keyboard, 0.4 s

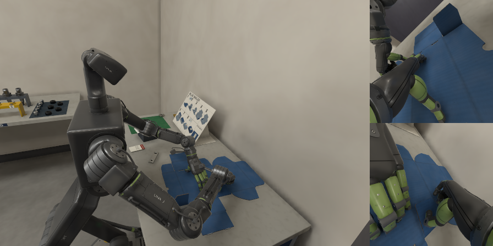R 240 761 776, 6 99 10, 53 -11 84, 29, tips 16 17 107, 16 78 107, 6 44 74, -10 40 66, -21 39 60. L 89 773 812, 2 100 -1, -47 2 88, 96, tips 15 37 105, 21 -130 107, 4 -131 108, -13 -131 105, -30 -124 85. Base. Camera 1569, 2 45 89, 100 -5 0

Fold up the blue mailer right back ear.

R> d1 r53 s35 q9 thumb -1 -1 0 L> d1 r11
